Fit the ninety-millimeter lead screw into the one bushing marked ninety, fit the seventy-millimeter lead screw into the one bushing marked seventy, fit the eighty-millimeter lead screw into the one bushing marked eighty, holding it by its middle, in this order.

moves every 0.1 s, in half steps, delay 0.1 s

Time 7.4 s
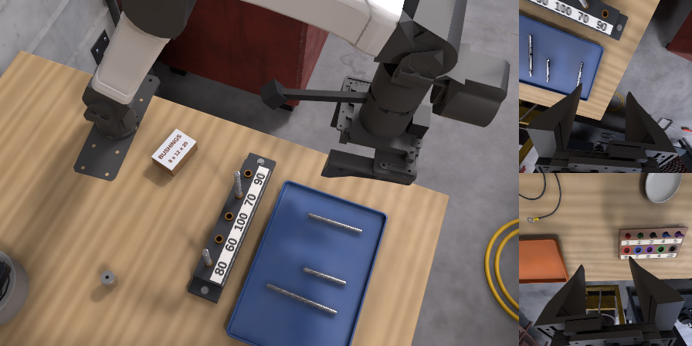C564 R480653193499600502528499596075 L521655334499600499527501596075

hold
L491486500501496498500
L476462499504492496500
L453454497508484488500
L425458494510478480492
L392466489510474471500
L377474481508474466489
L378488475503472462500
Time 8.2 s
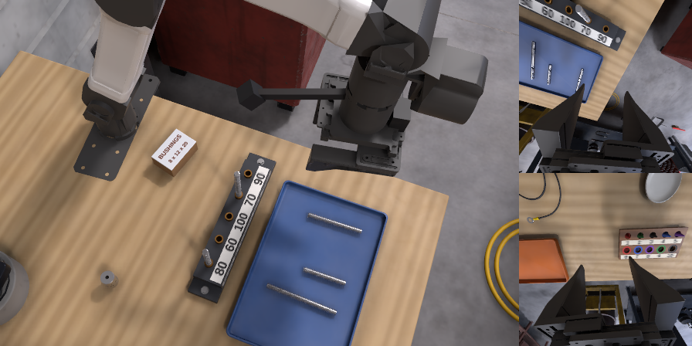C564 R480653193499600502528499596075 L512651333502600503522497598067

L385500472498470459489
L394514470494470459500
L405526466487472458496
L423538466483476458500
L443548467479482461500
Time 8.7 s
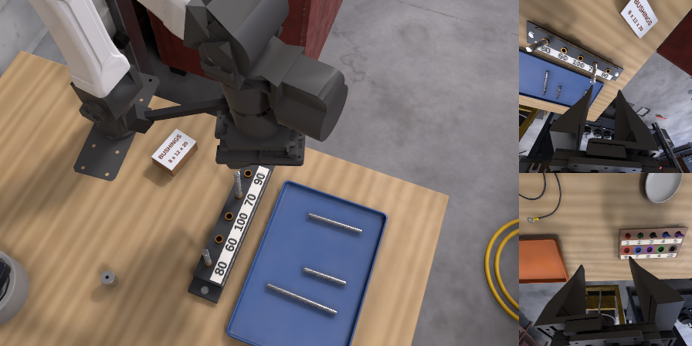C564 R480653193499600502528499596075 L487650329520598504512493599041

L461548474482490469500
L476540486488496479500
L491528491494500486500
hold
L504508496
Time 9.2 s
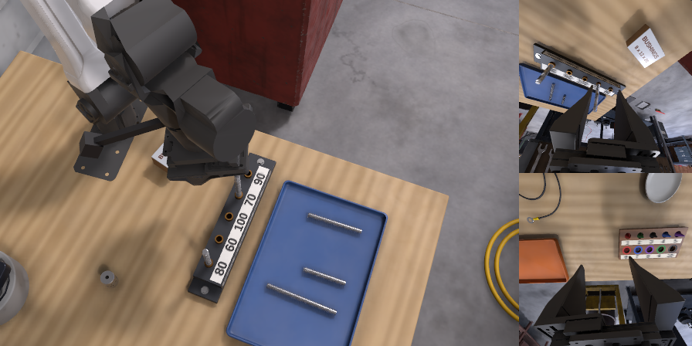C564 R480653193499600502528499596075 L476658326532595498509499600041

hold
L504502497498500495497
L517506493497502487500
L538514483495508478496
L558520473493514465500
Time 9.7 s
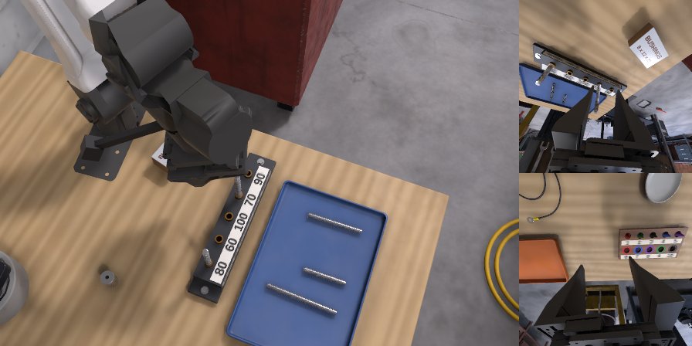C564 R480653193499600502528499596075 L477658326534594498509499600038

L572526467492516458493
L578528469492516458500
L575530479495512462495
L564528487495508473500
L548530493498506486500
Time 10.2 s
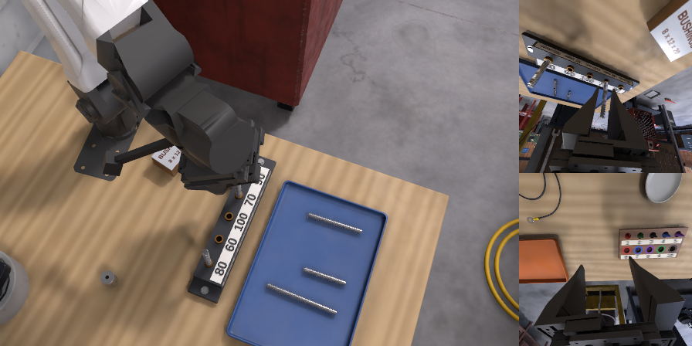C564 R480653193499600502528499596075 L484664323547588493515500599022

L532528498499504497500
L518526504503502504500
L504522506504500506500
L499518506
hold
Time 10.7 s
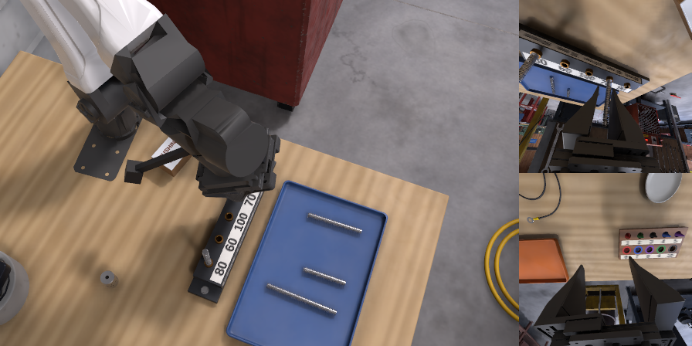C564 R480653193499600502528499596075 L490667323551585492516500599022

L497512505503502504478
hold
hold
L496510498
hold
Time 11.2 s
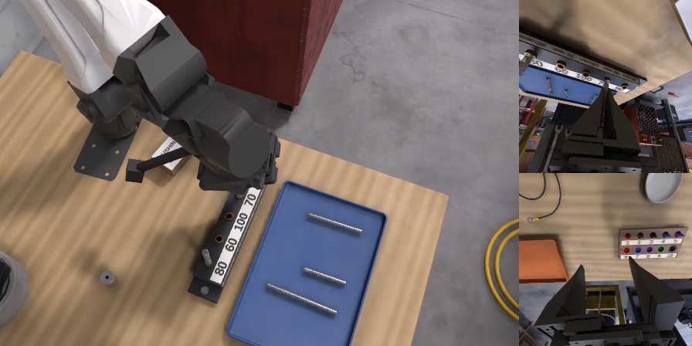C564 R480653193499600502528499596075 L490667323551586494516498599007

hold
L499486497497502501500
L502464496496504500500
L502452496
L500442500
L498440499
L497446501497504501500
L496456503499508502500
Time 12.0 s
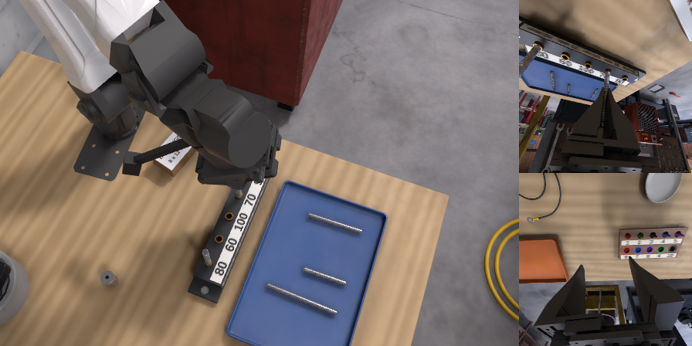C564 R480653193499600502528499596075 L490662323551586492517499599007

L498468513501512503500
L507486530502514501500
L518502549501510498500
L522510549498504495500
L519522543497500496500
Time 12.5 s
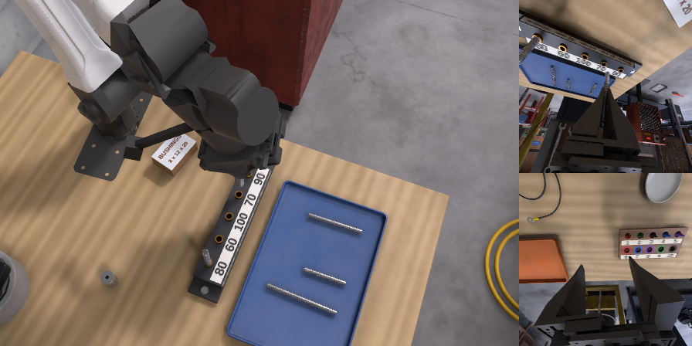C564 R480653193499600502528499596075 L492658327551586491519499598007

L509528527500500500500
L504524511501500503500
L504516502
hold
hold
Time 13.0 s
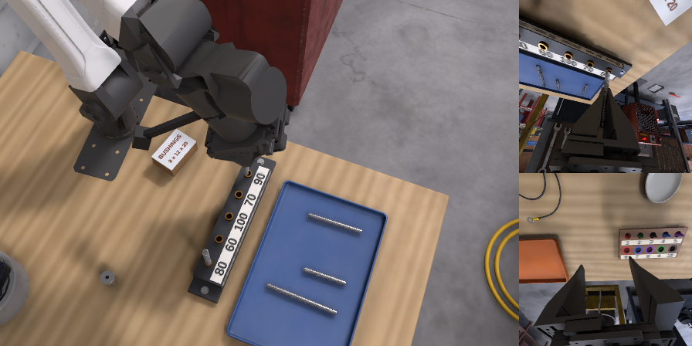C564 R480653193499600502528499596075 L493661332551586493517498599007

hold
L501514503501500503500
L504516504500498504500
L504520504502498505500
L506520505
L505520503
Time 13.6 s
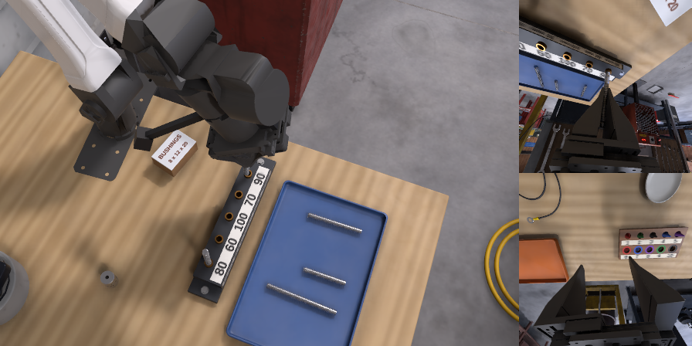C564 R480653193499600502528499596075 L493662333549587494516498599007

L504522500500500500500
L502530501
L500536500
L497534496499506497500
L495526493498508495500
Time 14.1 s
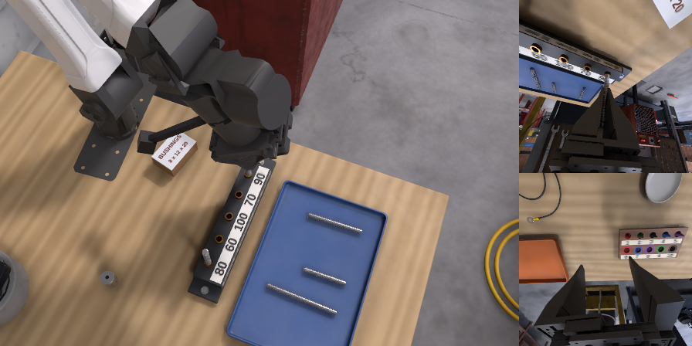C564 R480653193499600502528499596075 L494665333550586494516498599007

L495520493
hold
L496506494
hold
L496506494498506499513
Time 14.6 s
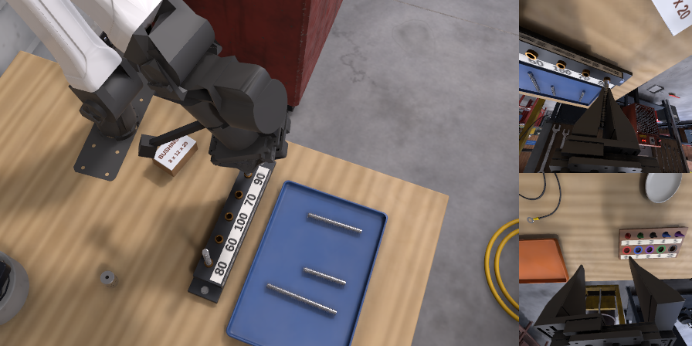C564 R480653193499600502528499596075 L493667332551586493517498598007

hold
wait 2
L492504498500504500500
L468506515504496504500
L440506531508486511500
L423500533509480509500
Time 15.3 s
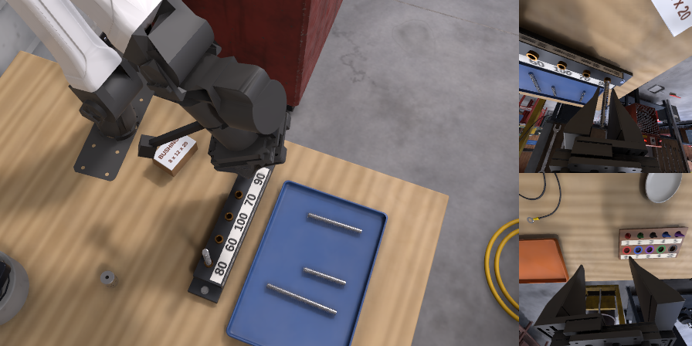C564 R480653193499600502528499596075 L493667332551586492518498598020

L420492523504476504504
L442482478495480493500
L467476428485486481500
L476478386482494478500
L476482359482502478504
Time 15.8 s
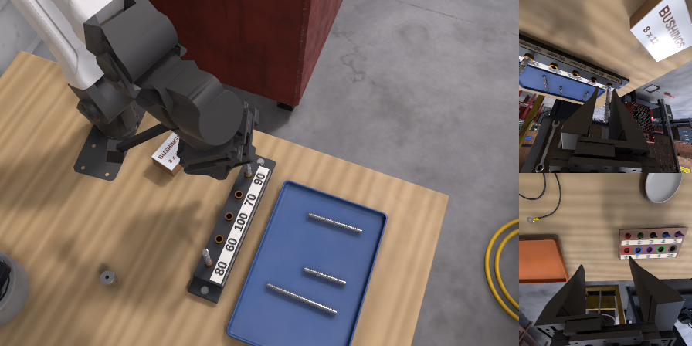C564 R480653193499600502528499596075 L483664328553584492514500599024

L474484351484506479500
L473480348485508481500
L474482369487508482500
L476488392491506487500
L478494422494506490500
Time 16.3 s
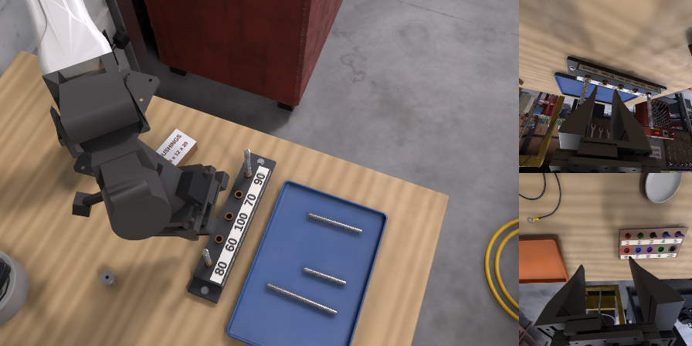C564 R480653193499600502528499596075 L474664305557581484525502597028

L484496447497506492503
L492494467
hold
hold
L505488480
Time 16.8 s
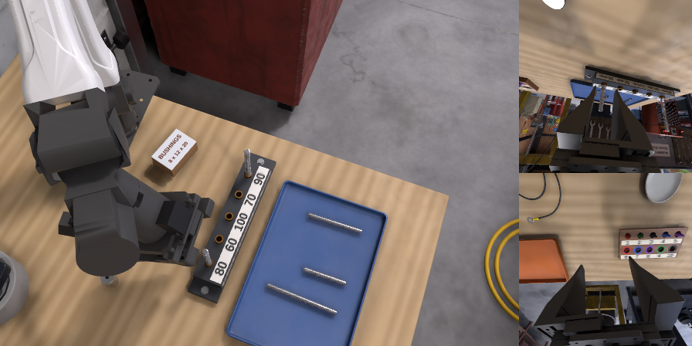C564 R480653193499600502528499596075 L471666299558580482530500595031

hold
hold
L521504479496504498495
L538518477497508501491
L555516469496508500500
L562510466494506499500
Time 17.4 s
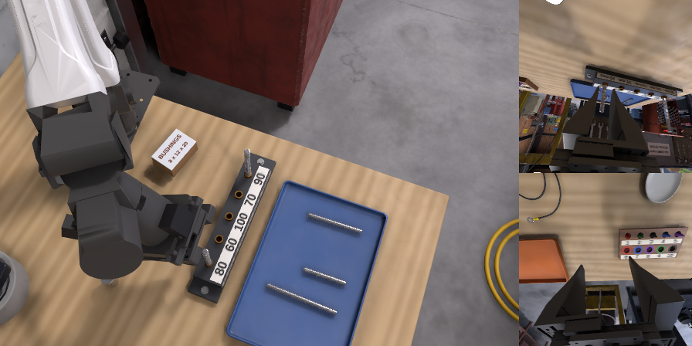C564 R480653193499600502528499596075 L473667298558579482530500596022

L548502470494504499500
L532496476494502499500
L520492478
L514490480496500500500
hold
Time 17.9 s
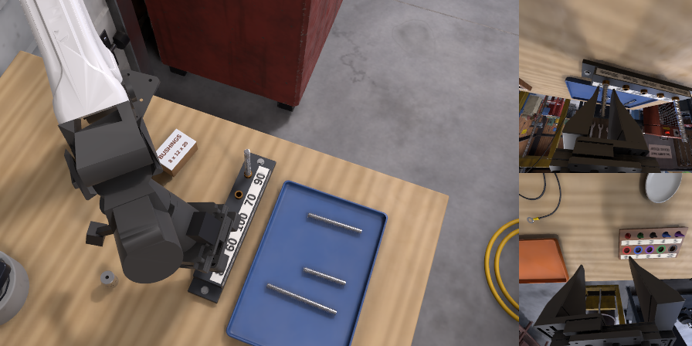C564 R480653193499600502528499596075 L479669297558579482529500596022

L509492482496500500478
hold
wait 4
L506474492
L506456496494500499500
L505444498
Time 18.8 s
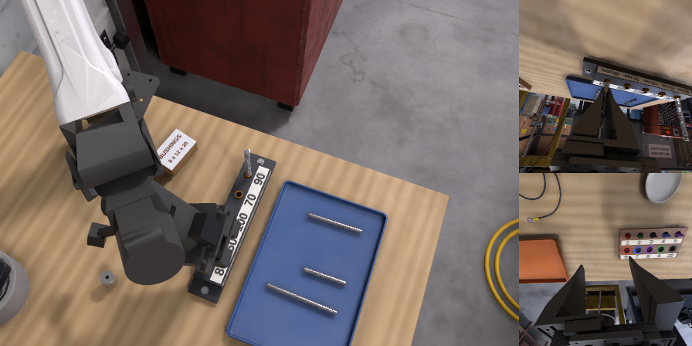C564 R480653193499600502528499596075 L480668297558579483529500596007

L504436500496500498500
L502436501496502498500
L501444503
L499458511502506501500
L497472523505510503500
